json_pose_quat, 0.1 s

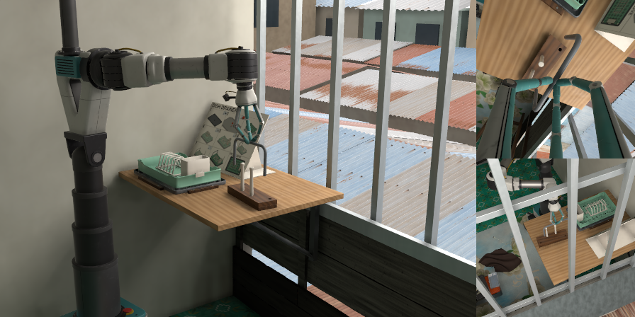R 552 -235 224, 13 -3 -99, 98 -17 13, 5, tips 0 -13 198, 5 5 197, -4 5 196. Base. Camera -1052 -1757 751, 69 68 -26, 70 -71 0
{"arm": {"position": [0.552, -0.235, 0.224], "rotation": [0.052, 0.764, 0.642, 0.041], "gripper": 0.005, "thumb": [0.000, -0.013, 0.198], "index": [0.005, 0.005, 0.197], "middle": [-0.004, 0.005, 0.196]}, "base": [0.000, 0.000, 0.000]}

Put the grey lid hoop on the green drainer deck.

{"arm": {"position": [0.555, -0.174, 0.253], "rotation": [0.045, 0.702, 0.709, 0.036], "gripper": 0.000, "thumb": [0.000, 0.000, 0.194], "index": [-0.006, -0.004, 0.191], "middle": [0.007, -0.004, 0.191]}}
